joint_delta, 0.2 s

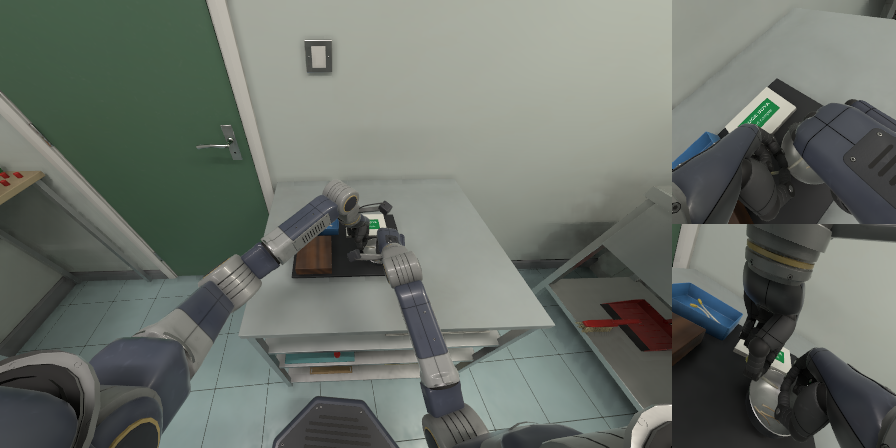R joints -11 13 -8 100 -17 -60 26, 558 -97 53, 33 5 -94, 94 -7 32, 0, tips 17 40 107, 19 52 108, 6 44 74, -10 40 66, -21 39 59. L joints 2 58 -53 62 43 -79 34, 562 -49 55, -34 -14 -93, -92 26 30, 0, tips 18 -38 106, 20 -52 108, 7 -44 68, -10 -42 60, -22 -40 55. Torso joints 573. Base. Camera 115 6 615, 69 5 -72, 7 -100 0

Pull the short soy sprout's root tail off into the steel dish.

R501495500504500501499500t500502498i500496498m500500498r500500498l500500497 L506498501504500498496501t500498499i500503498m500500500r500500500l500500500 B500500500
